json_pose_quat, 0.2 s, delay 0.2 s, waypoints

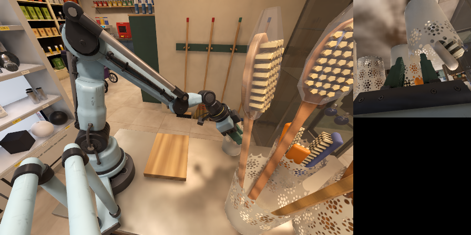R 449 -191 123, 52 -45 -73, 71 70 7, 35. Camera 48 -367 482, 44 68 -59, 84 -55 0
{"arm": {"position": [0.449, -0.191, 0.123], "rotation": [0.351, 0.368, 0.854, -0.110], "gripper": 0.035}}

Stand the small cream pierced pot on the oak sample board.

{"arm": {"position": [0.452, -0.194, 0.118], "rotation": [0.349, 0.368, 0.855, -0.109], "gripper": 0.000}}
